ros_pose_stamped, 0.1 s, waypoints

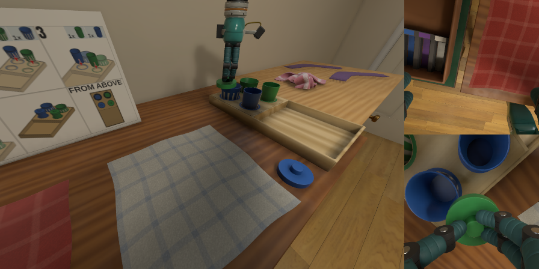R 448 -461 132, 2 1 -100, -64 76 -1, 12, tips 0 -14 144, 12 13 145, -12 17 147. L 338 361 218, 0 0 -100, 0 -100 0, 126, tips 0 75 145, 12 -74 147, -12 -74 147. Base. Head -45 38. Camera 168 -61 261, 56 -56 -62, -71 -71 0
right_pose: {position: {x: 0.4482, y: -0.4613, z: 0.1320}, orientation: {x: -0.343, y: 0.939, z: 0.000, w: 0.008}}
right_gripper: {position: 0.0119}
right_thumb: {thumb_x: 0.0000, thumb_y: -0.0141, thumb_z: 0.1441}
right_index: {index_x: 0.0115, index_y: 0.0126, index_z: 0.1449}
right_middle: {middle_x: -0.0115, middle_y: 0.0172, middle_z: 0.1469}
left_pose: {position: {x: 0.3376, y: 0.3608, z: 0.2182}, orientation: {x: 1.000, y: 0.000, z: 0.001, w: 0.001}}
left_gripper: {position: 0.1261}
left_thumb: {thumb_x: 0.0000, thumb_y: 0.0751, thumb_z: 0.1454}
left_index: {index_x: 0.0115, index_y: -0.0740, index_z: 0.1466}
left_middle: {middle_x: -0.0115, middle_y: -0.0740, middle_z: 0.1466}
base: {forward: 0.0000, left: 0.0000, turn_left: 0.000}
head: {pan: -0.786, tilt: 0.665}

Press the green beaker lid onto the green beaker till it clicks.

right_pose: {position: {x: 0.4220, y: -0.5034, z: 0.1390}, orientation: {x: -0.343, y: 0.939, z: 0.003, w: 0.005}}
right_gripper: {position: 0.0000}
right_thumb: {thumb_x: 0.0000, thumb_y: -0.0081, thumb_z: 0.1419}
right_index: {index_x: 0.0115, index_y: 0.0105, index_z: 0.1443}
right_middle: {middle_x: -0.0115, middle_y: 0.0092, middle_z: 0.1442}
left_pose: {position: {x: 0.3373, y: 0.3611, z: 0.2178}, orientation: {x: 1.000, y: 0.000, z: 0.000, w: 0.000}}
head: {pan: -0.780, tilt: 0.663}
